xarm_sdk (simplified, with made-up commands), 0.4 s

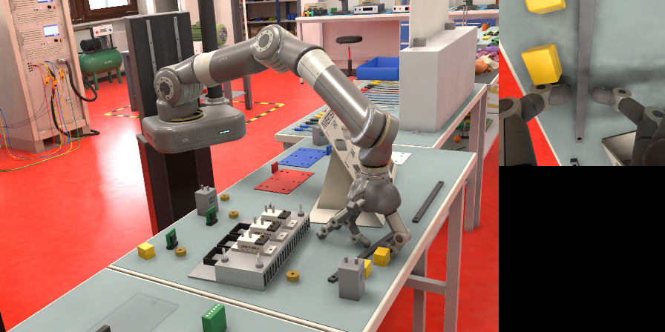R 756 205 3, 0 0 -100, -93 -37 0, 22, tips 0 -24 157, 30 125 157, 0 22 159, -30 125 157. Base. Camera 1642 -448 606, -87 36 -34, 41 91 -8
arm.set_servo_cartesian([755.7, 205.4, 2.5, 179.9, 0.0, -68.2])
arm.set_gripper_position(125)
arm.move_thumb(0.0, -24.0, 157.0)
arm.move_index(30.3, 124.8, 156.8)
arm.move_middle(0.0, 21.8, 159.2)
arm.move_ring(-30.3, 124.9, 156.6)
base.move(0.0, 0.0, 0.0)

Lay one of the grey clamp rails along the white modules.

arm.set_servo_cartesian([756.1, 204.7, -3.2, 180.0, 0.0, -68.2])
arm.set_gripper_position(82)
arm.move_thumb(0.0, -20.0, 157.9)
arm.move_index(30.3, 124.9, 156.7)
arm.move_middle(0.0, 17.8, 160.0)
arm.move_ring(-30.3, 124.8, 156.7)
